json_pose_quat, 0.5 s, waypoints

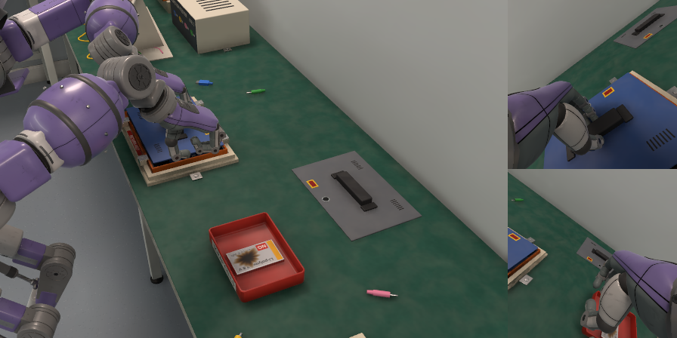R 573 -163 150, 0 0 -100, 94 35 0, 12, tips 18 28 106, 17 66 108, 7 43 74, -10 40 66. L 500 119 56, 2 -2 -100, -95 -31 -2, 21, tips 16 -27 124, 21 -63 126, 4 -63 125, -12 -62 121. Base. Camera 647 -1016 768, 3 80 -61, 100 -5 -2
{"right": {"position": [0.573, -0.163, 0.150], "rotation": [0.001, 0.568, 0.823, 0.001], "gripper": 0.012, "thumb": [0.018, 0.028, 0.106], "index": [0.017, 0.066, 0.108], "middle": [0.007, 0.043, 0.074], "ring": [-0.010, 0.040, 0.066]}, "left": {"position": [0.500, 0.119, 0.056], "rotation": [0.001, -0.810, 0.587, -0.015], "gripper": 0.021, "thumb": [0.016, -0.027, 0.124], "index": [0.021, -0.063, 0.126], "middle": [0.004, -0.063, 0.125], "ring": [-0.012, -0.062, 0.121]}, "base": [0.000, 0.000, 0.000]}

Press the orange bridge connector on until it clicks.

{"right": {"thumb": [0.017, 0.029, 0.106], "index": [0.018, 0.066, 0.107]}, "left": {"position": [0.500, 0.119, 0.046], "rotation": [0.001, -0.809, 0.588, -0.016], "gripper": 0.006, "thumb": [0.014, -0.041, 0.120], "index": [0.021, -0.057, 0.124], "middle": [0.004, -0.057, 0.123], "ring": [-0.012, -0.061, 0.121]}}
